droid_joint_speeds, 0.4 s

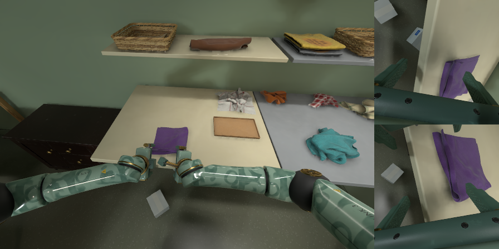R joints 56 10 -94 92 30 -72 22, 459 85 836, 59 35 -73, 78 0 62, 110. L joints 38 46 -71 115 30 -81 8, 459 201 835, 63 0 -78, 78 0 63, 110. Torso joints 367. Base. Head 6 46. Camera 136 8 1405, 69 7 -72, 10 -99 0

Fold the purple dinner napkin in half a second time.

[0.02, -0.08, -0.04, -0.35, -0.07, 0.34, -0.13, 0.00, 0.06, -0.13, -0.02, -0.33, -0.05, 0.23, -0.13, 0.00, 0.000, 0.000, 0.000, 0.000, 0.00, 0.00]
